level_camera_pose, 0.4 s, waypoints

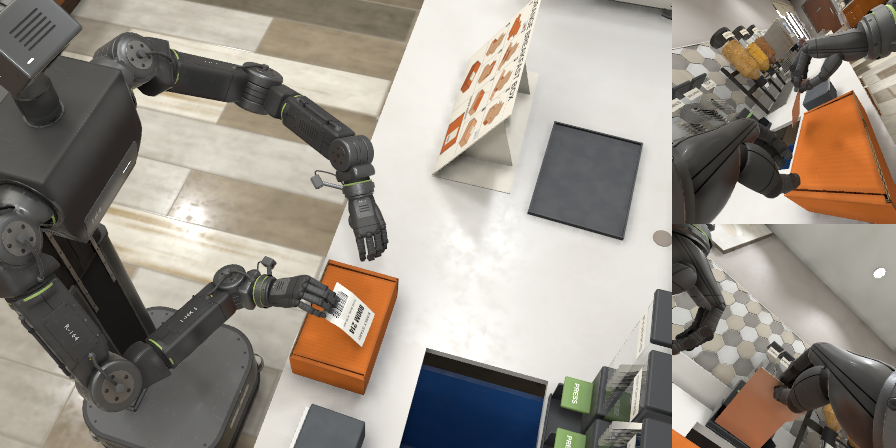R -47 1243 672, 88 40 -25, 38 -92 -13, 0, tips 12 37 103, 16 44 105, 3 45 104, -10 42 101, -23 40 91. L 13 1274 802, 5 96 -27, -24 27 93, 18, tips 13 -24 105, 18 -54 105, 3 -54 105, -11 -55 102, -23 -57 92. Base. Camera 2323, -3 83 56, 100 3 0
R488811418588540475538408487000t500500500i500500500m500500500r500500500l500500500 L503819450505596473476527593018t500500500i500500500m500500500r500500500l500500500 B500500500

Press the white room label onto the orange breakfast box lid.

R489811420588540476538409486000t502514494i500488495m501495497l500501500 L503822445500600502494498600017r500499500
